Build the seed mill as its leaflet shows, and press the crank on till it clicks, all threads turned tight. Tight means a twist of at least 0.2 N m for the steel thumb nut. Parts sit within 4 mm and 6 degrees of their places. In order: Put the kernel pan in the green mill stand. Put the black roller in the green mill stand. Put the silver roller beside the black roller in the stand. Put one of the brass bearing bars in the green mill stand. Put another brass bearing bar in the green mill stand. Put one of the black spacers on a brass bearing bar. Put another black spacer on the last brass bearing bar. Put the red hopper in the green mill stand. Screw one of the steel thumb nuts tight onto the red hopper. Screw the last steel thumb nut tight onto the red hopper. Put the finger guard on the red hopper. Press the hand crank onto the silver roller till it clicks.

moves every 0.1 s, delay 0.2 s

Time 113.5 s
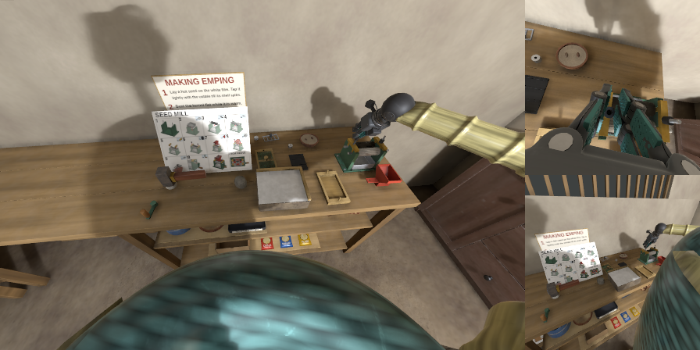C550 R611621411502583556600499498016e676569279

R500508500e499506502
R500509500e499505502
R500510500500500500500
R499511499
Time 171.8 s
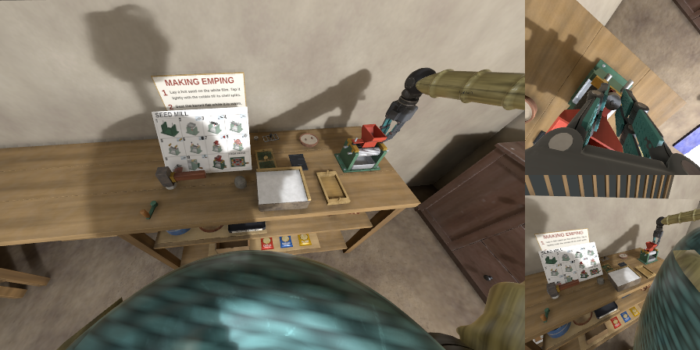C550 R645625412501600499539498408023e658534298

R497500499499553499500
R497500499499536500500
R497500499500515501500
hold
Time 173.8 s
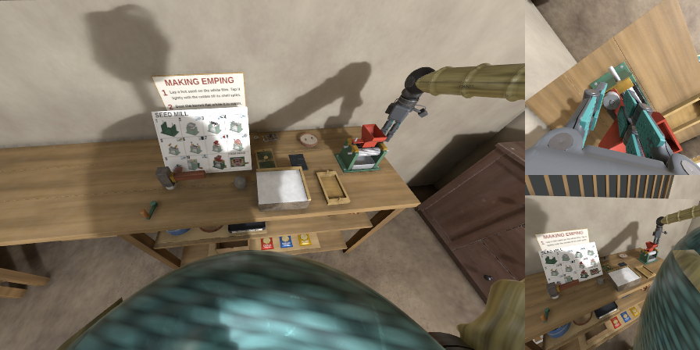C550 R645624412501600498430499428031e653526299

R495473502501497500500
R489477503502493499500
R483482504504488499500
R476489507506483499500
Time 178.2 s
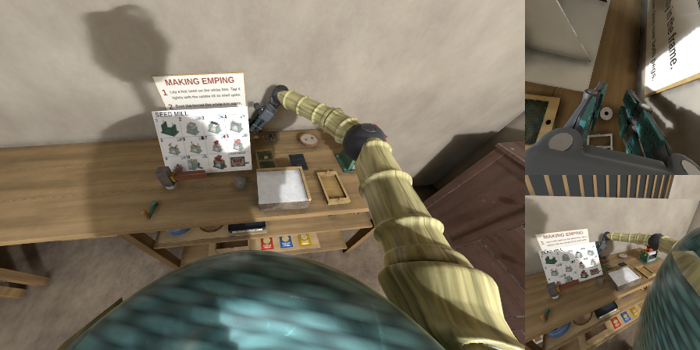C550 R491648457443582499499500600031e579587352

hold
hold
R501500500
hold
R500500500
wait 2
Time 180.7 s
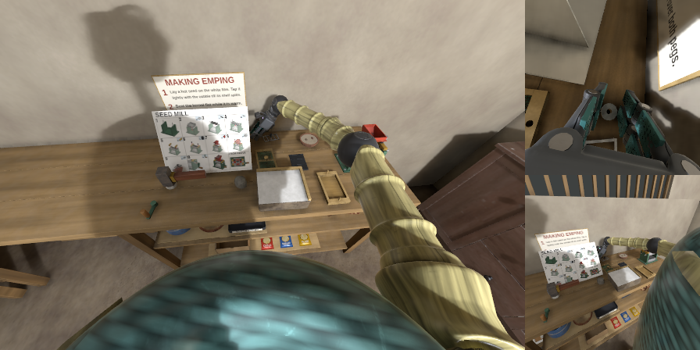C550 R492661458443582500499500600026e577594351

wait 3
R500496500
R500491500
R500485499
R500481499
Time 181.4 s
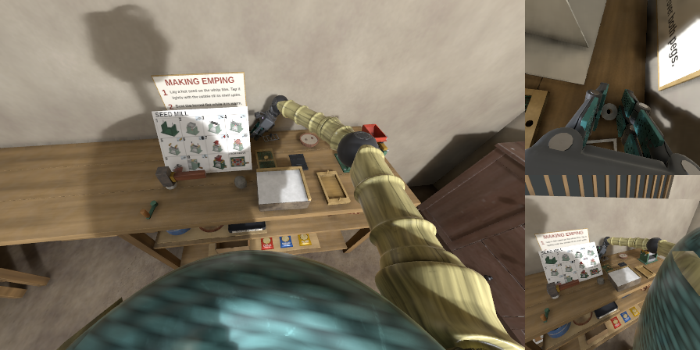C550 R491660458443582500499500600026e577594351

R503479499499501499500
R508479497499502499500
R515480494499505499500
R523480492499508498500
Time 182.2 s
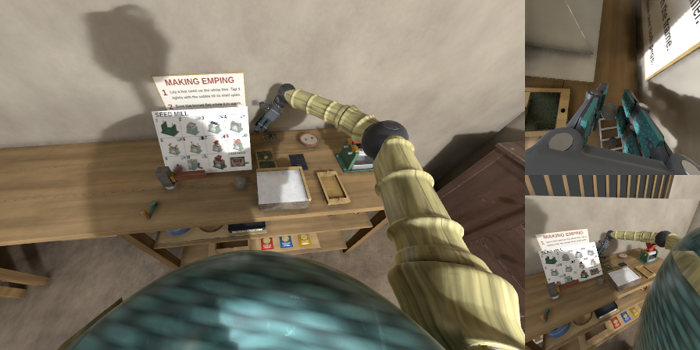C550 R502645454446584506512500599026e594582349

R547480484500517497500
R547481484501517497500
R547480484502517498500
R547480483502517498500
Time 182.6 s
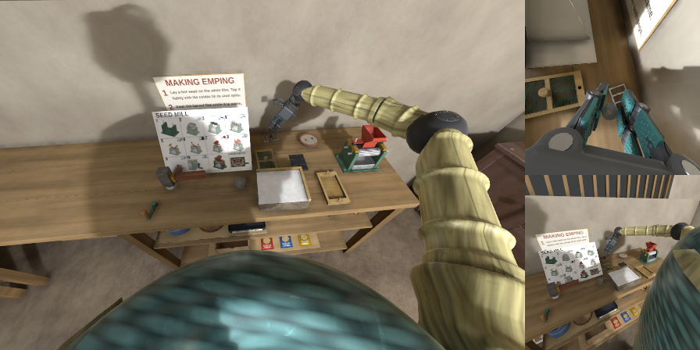C550 R521637448454587519536498593026e617569340

R548480483501517499500
R547481483501517499500
R547481484501517499500
R547480483500517499500
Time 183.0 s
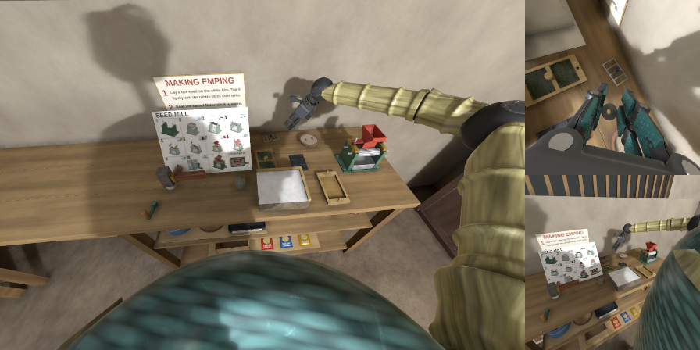C550 R542628441463587534559494581026e635557328

R547479483500517500500
R547480484500517500500
R547481484499517501500
R547480484499517501500
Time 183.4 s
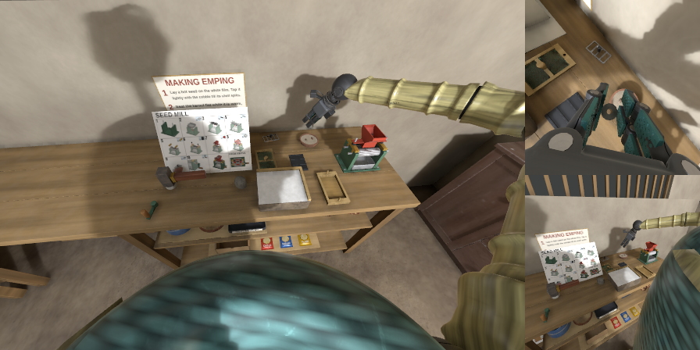C550 R563619433473586544578493562026e649547314

R548481484499516501500e523495468
R548482484500516502500e523496466
R547487484501516502500e521497467
R544489484501516502500e520500468
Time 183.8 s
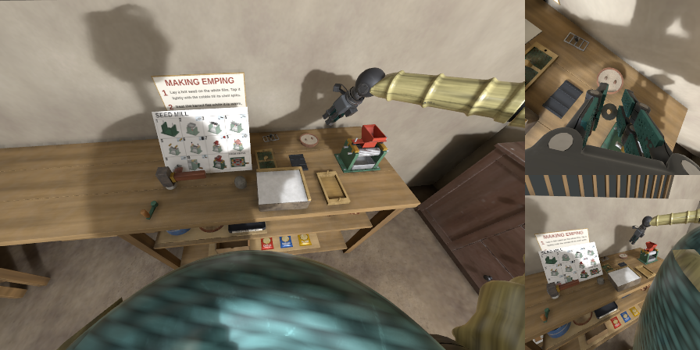C550 R584611426483586549591495541026e659542299

R538495487501514502500
R530498490501510502500
R521501493501507501500
R514501495501505500500
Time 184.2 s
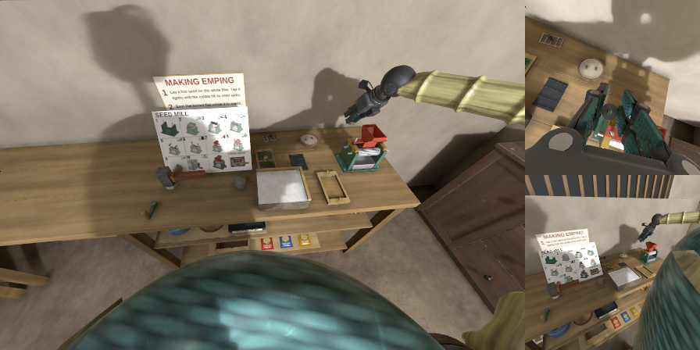C550 R603606419492584554598498518026e668542286

R507501497501503500500
R502501499
R500500500500501500500
hold
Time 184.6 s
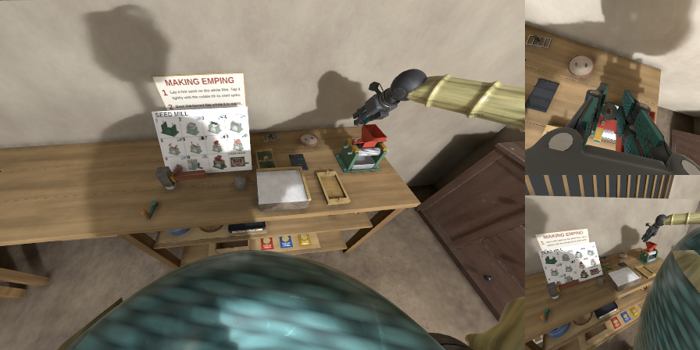C550 R610607417495583555599499511026e671543281

hold
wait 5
R498500500
hold
hold
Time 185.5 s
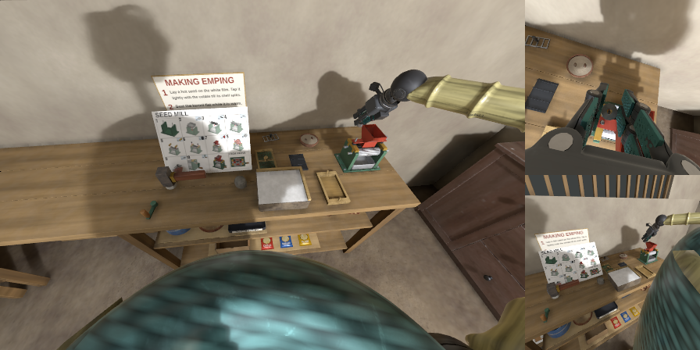C550 R611607417495583556600499510026e671543281

hold
R500500497
R500502495
R500504492
R500507491
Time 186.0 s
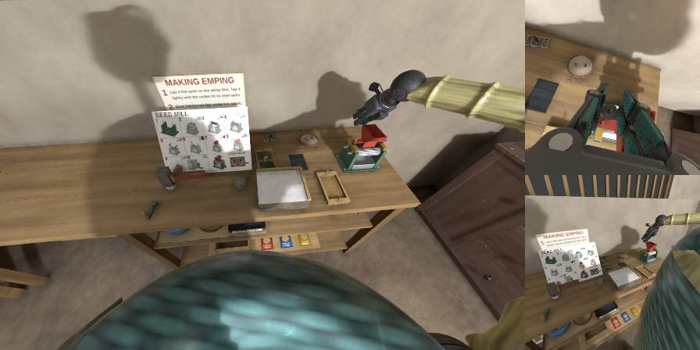C550 R610608416495583555600499510026e671543281

R500511491
R500514492
R500514494
R500514496
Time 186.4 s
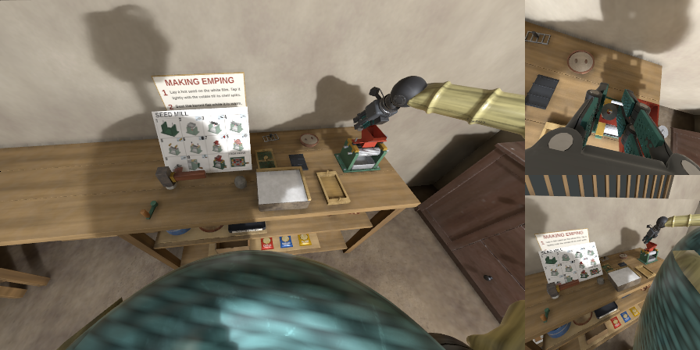C550 R611611413496583556600499510026e673545278

R499513497
R499512499
R500508500
R500505500
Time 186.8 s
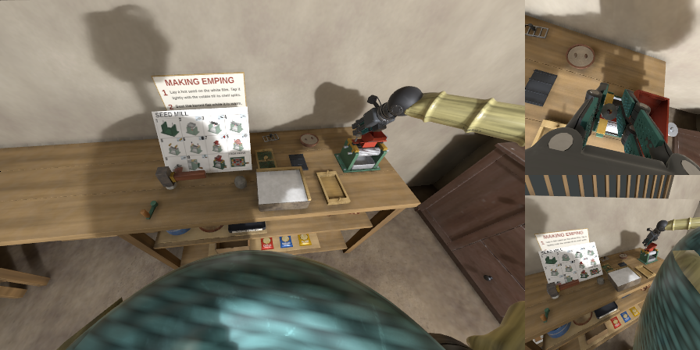C550 R611617411495583556600499510026e673547278

R500505500
hold
R500506500
hold
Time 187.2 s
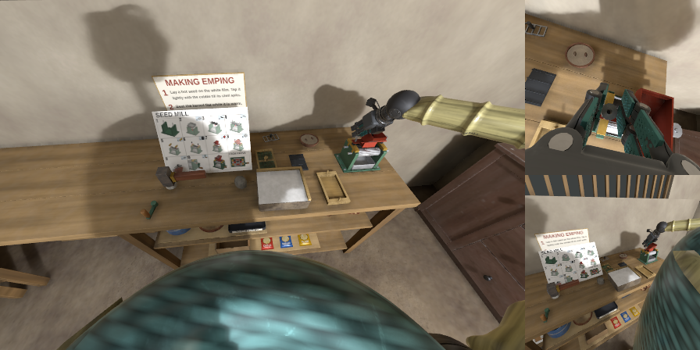C550 R611619411496583556600499510026e674547278

hold
R501504500
R503503500
R502502501
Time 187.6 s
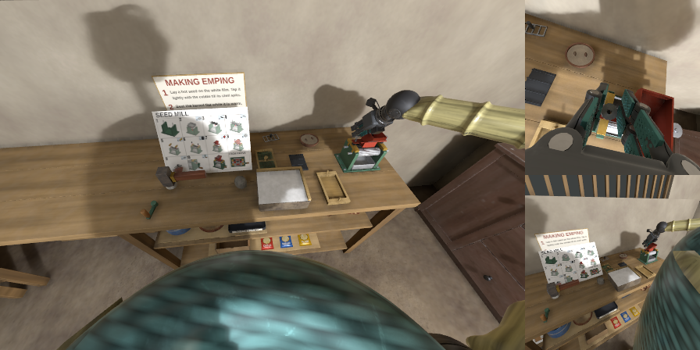C550 R611619411496583556600499510026e674547278

R501502502
R499499502
hold
hold
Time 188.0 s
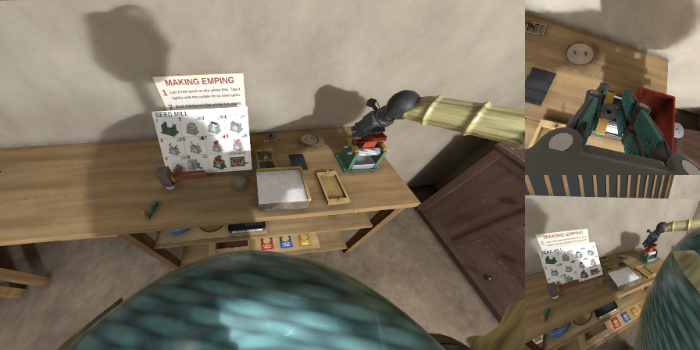C550 R611620411495583555600499510026e673548278

R500499501
R500500501
R500501500
hold
R499501500
R499501500
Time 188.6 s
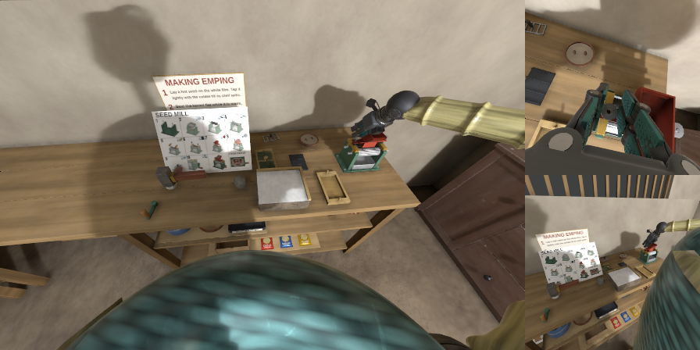C550 R611620411495583555600499510026e673548278

hold
hold
hold
R499500500
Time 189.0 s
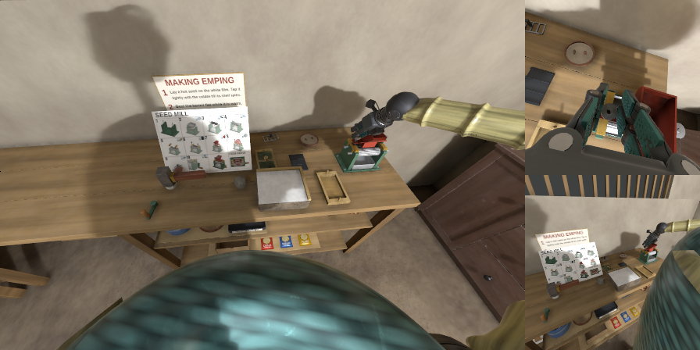C550 R611621411496583555600499510026e673548278

R499501500
R499502500
R500502500
R500502500
R499502500
hold
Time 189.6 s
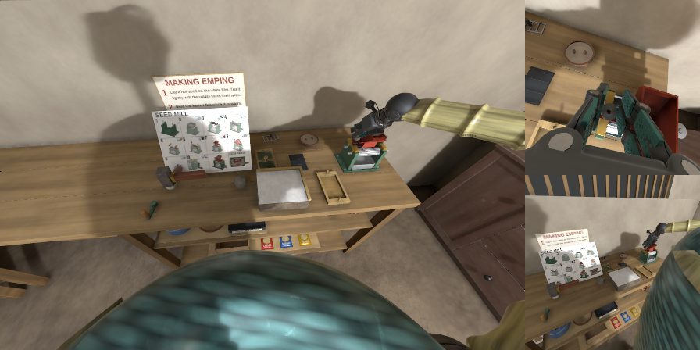C550 R611622411496583555600499510026e673548278

R499501500
hold
hold
R499500500500500500510
R499500500500500500506
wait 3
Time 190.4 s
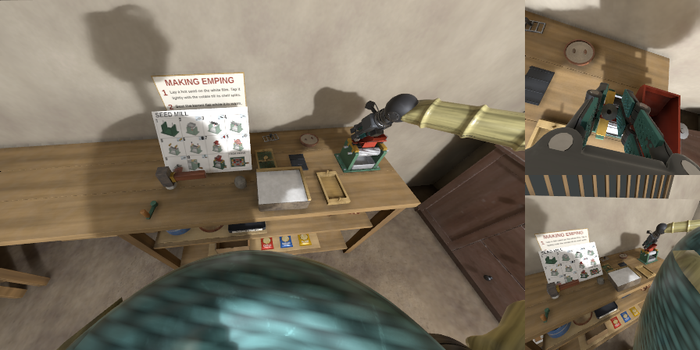C550 R611622411495583555600499510026e673548278

hold
R500500500499500500500
R500500500497500500500
R499500500494500499500
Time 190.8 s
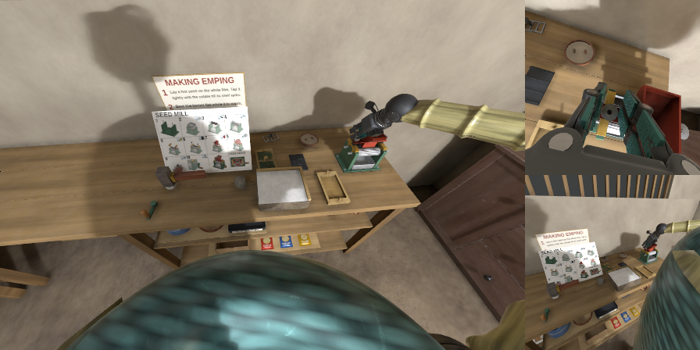C550 R611622411495583555600499510032e673548278

R499501499491500498500
R500501499488500498500
R500501499485500499500
R499501499483500498500e485493524
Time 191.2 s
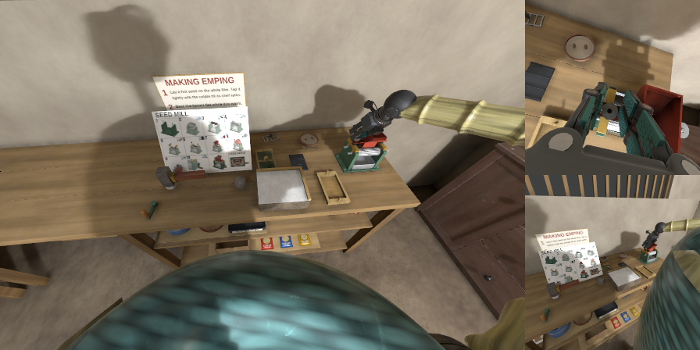C550 R611623411496588548600499510032e672546281

R499501498482500498500
R499501498482500498500
R499501499482500498500
R499501499485500498500
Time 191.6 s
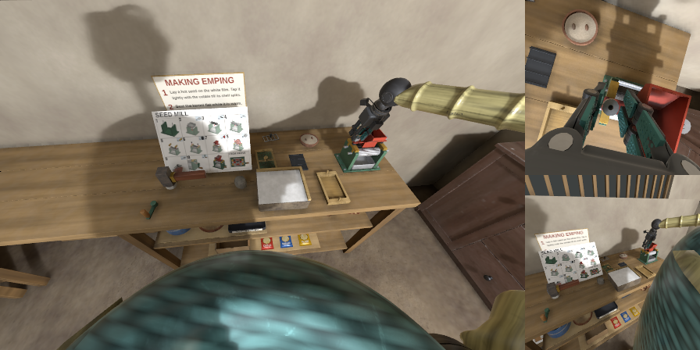C550 R611623410498597526599499510032e666543290

R499501499488500498500
R500500499492500499500
R499500499495500499500
R500500499497489499500
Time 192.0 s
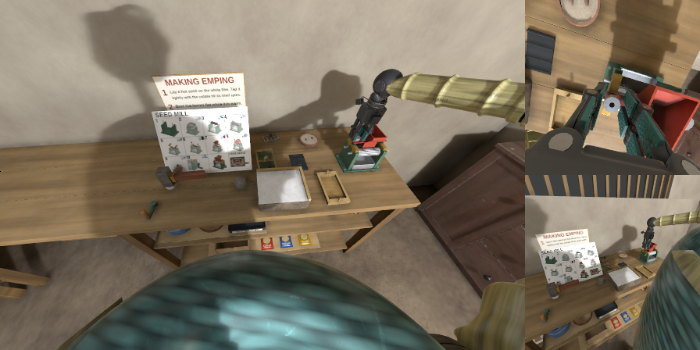C550 R611624409500600503599499510032e659541300

R499500500498469500500
R499499500500456500500
R500499500500451500500
R500500500500451500500
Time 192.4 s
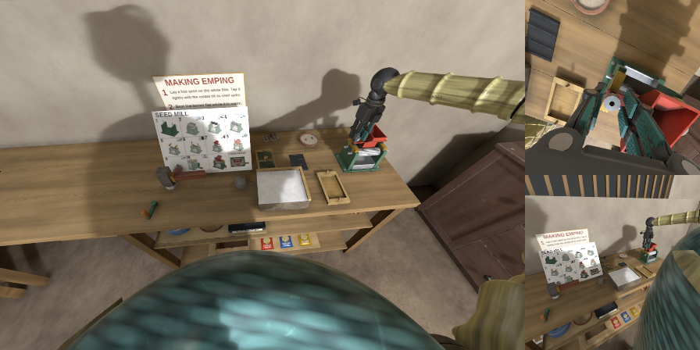C550 R611624409501600498595500532032e657542302

R500500500500451501500e503509500
R500500500499451501500
R500500500499451500500
R499499500500450500500
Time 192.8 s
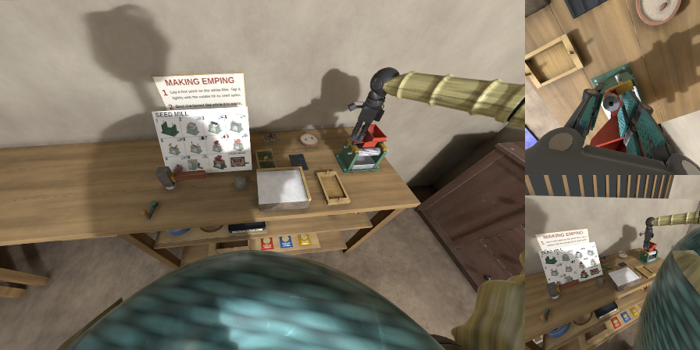C550 R611624409501600498549501587032e658545302

R499499500500450501500
R499499499500451501500
R499500500500451500500e502508500
R499500500500451500500
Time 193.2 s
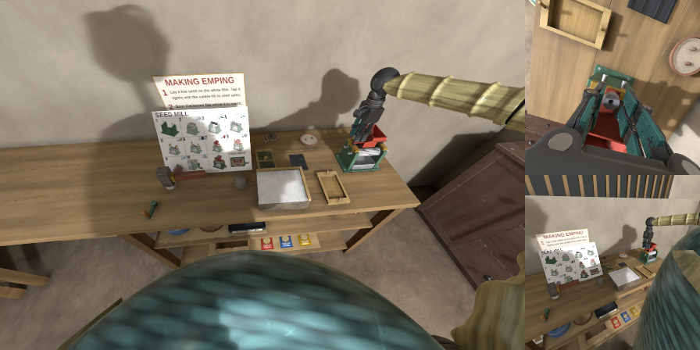C550 R611624409501600498476502597032e659547302

R499500500499451501500
R500499500500451500500
R500500500500451500500
R500500500500461500500
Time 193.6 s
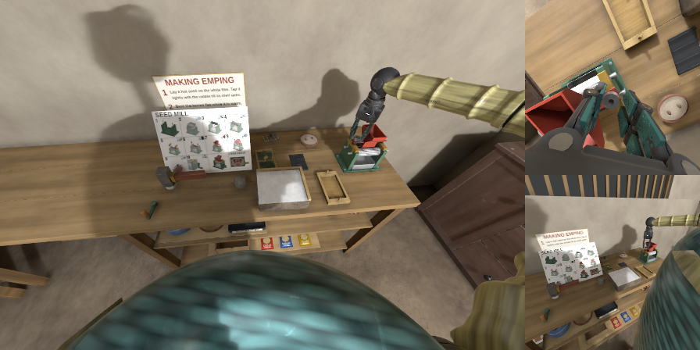C550 R611624409501600498416502555032e659550302

R500500500500481500500
hold
hold
R499499500500501500468
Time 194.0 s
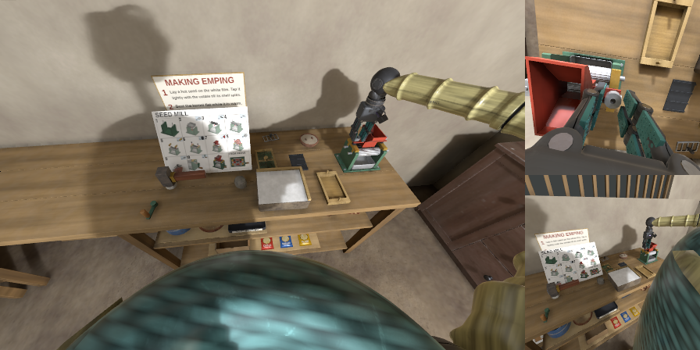C550 R611624409501600499400501504032e660551302

hold
hold
hold
hold
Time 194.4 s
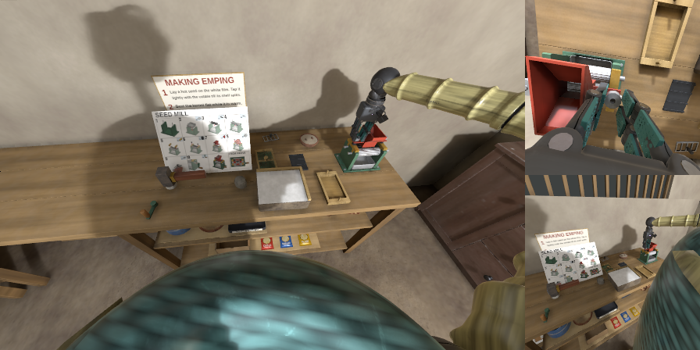C550 R611624409501600499400501504025e660551302

hold
R499500499
R499501499
hold
R499502500
R499503500
R499503499499503500500
R500503499500521500500
R499503499500540500500e500502501
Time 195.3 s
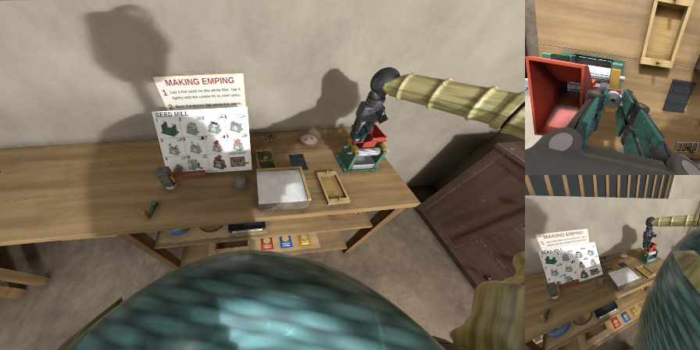C550 R611624409501600499400501505024e660551302

R499503499500548500500
R499503500500550500500
R498503500500550499500
R498503500500550499500
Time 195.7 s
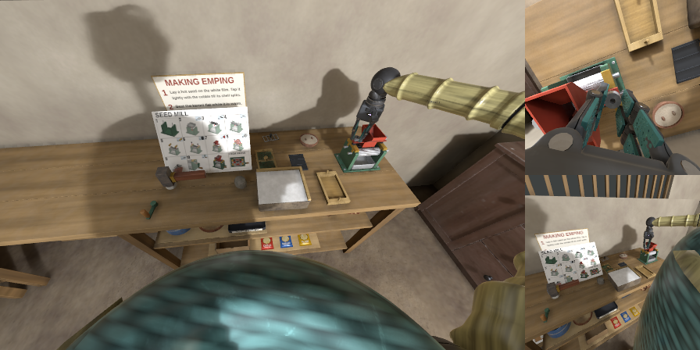C550 R611624409501600499419502559024e660550302

R498503500500550500500
R497503500500551500500
R497504501500551499500
R497504501500550499500e498498502
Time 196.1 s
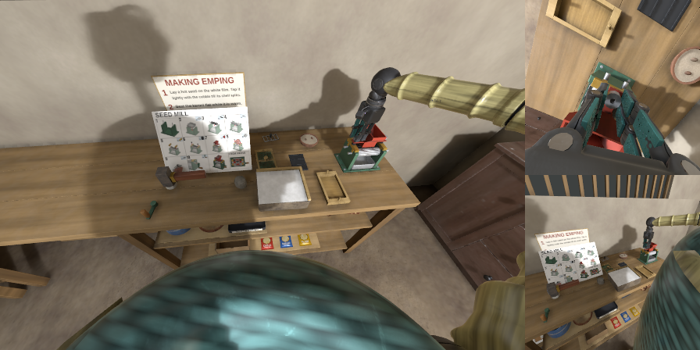C550 R612624409501600498482502598024e659548302

R497504502500550500500
R497504502501551500500
R497504502501553500500
R497504503501553500500
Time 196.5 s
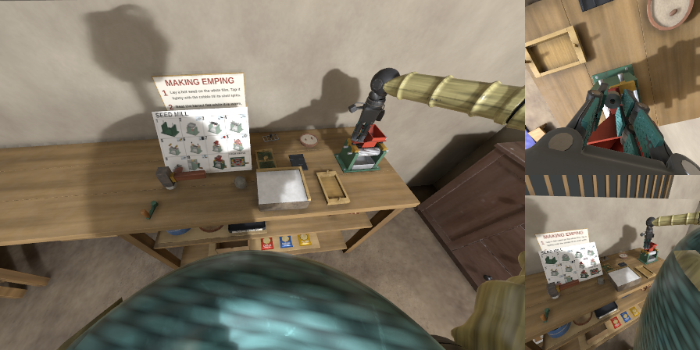C550 R612624409501600498554501584024e658546302

R498504503501553499500
R498504503501553499500e493485503
R497504503501553500500e483464505
R498504503501553499500e476454506
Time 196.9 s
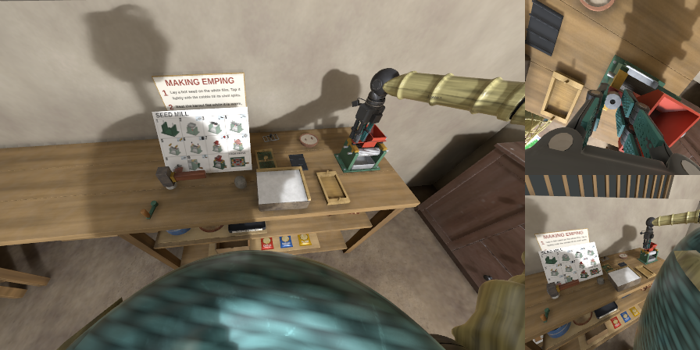C550 R612624409502600498598499520024e657542303

R499504503501553499500e480467505
R499503503501553499500
R499503502500553499500
R499503502500553499500
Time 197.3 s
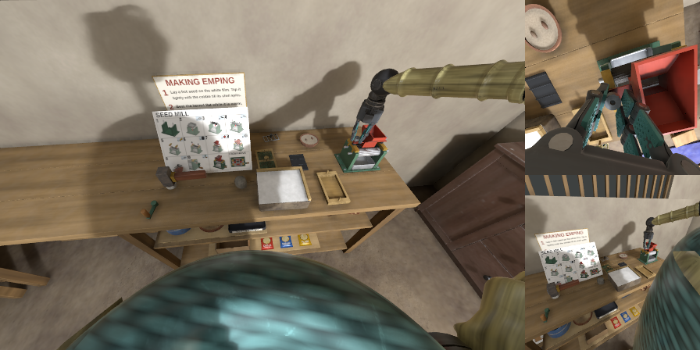C550 R612624409501600498583498444024e650527304

R499503502500552498500
R499504502500553498500
R500504502500555499500
R500504501500555499500
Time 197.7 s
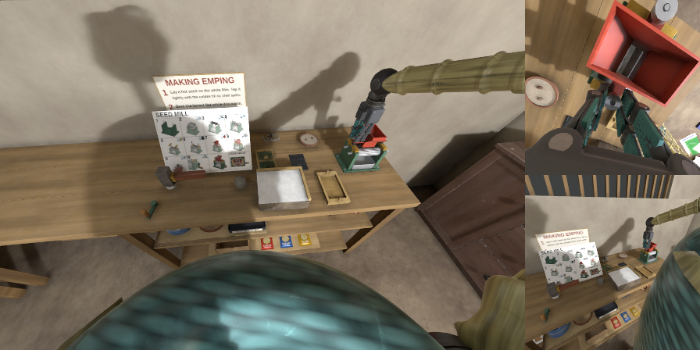C550 R611624409501600498519498402024e645520305

R500504501500555499500
R500504501500545499500
R500504501500524499500
hold
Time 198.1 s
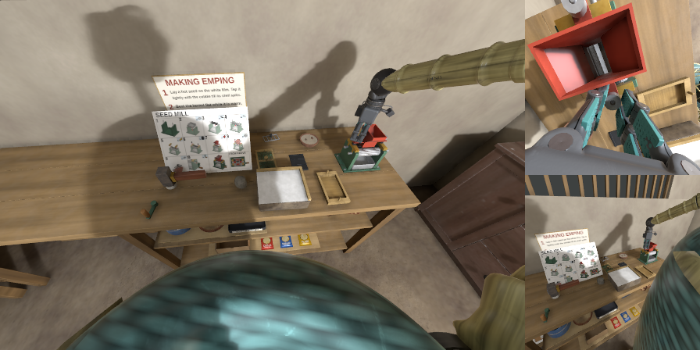C550 R611624409501600498442499418024e639513306

hold
R500503501500500500510
R500503501500496500506
R499502501500477500500
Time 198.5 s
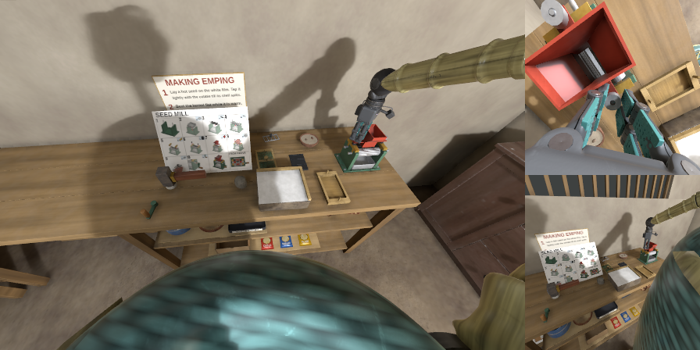C550 R611624409501600498432499426024e637511307

R500499500500456500500
R500499499500447501500
R500499500500446501500
R499500500500447501500
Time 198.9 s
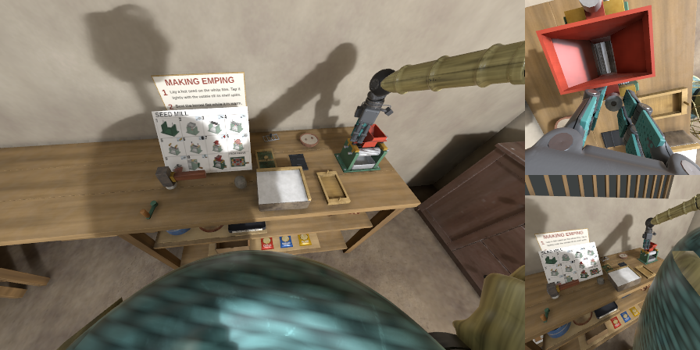C550 R611625409502600498471498404030e639514306

R499499500500447501500
R499500500500447501500
R500500500500448501500
R500500500500448501500
